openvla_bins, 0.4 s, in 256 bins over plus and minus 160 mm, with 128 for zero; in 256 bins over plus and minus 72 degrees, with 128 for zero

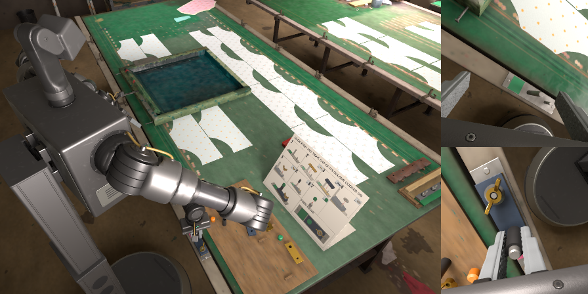R -99 364 1260, 0 71 70, -95 21 -21, 18. L -457 -129 1594, 48 43 76, 71 32 -63, 110. Base. Camera 1960, -1 -71 -70

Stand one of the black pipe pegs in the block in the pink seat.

128 128 128 128 128 128 70 128 128 128 128 128 128 255 128 128 128
